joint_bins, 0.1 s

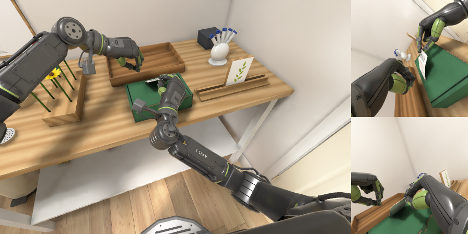R joints 25 9 -48 110 -60 -73 116, 560 -64 934, 94 22 -27, 34 -78 53, 0, tips 15 41 124, 24 50 125, 6 53 125, -10 43 56, -22 41 51. L joints 81 24 -67 67 101 -56 -57, 634 21 947, 37 -20 -91, -5 97 -24, 0, tips 14 -43 121, 23 -50 125, 5 -51 125, -10 -41 61, -22 -40 54. Torso joints 322. Base. Camera 98 -14 1286, 63 -13 -77, -20 -98 0

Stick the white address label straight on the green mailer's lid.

125 129 127 128 126 128 131 1 128 128 128 128 128 128 128 128 128 128 128 128 128 128 128 129 123 123 125 128 133 129 0 128 128 128 128 128 128 128 128 128 128 128 128 128 128 128 128 128 128 128
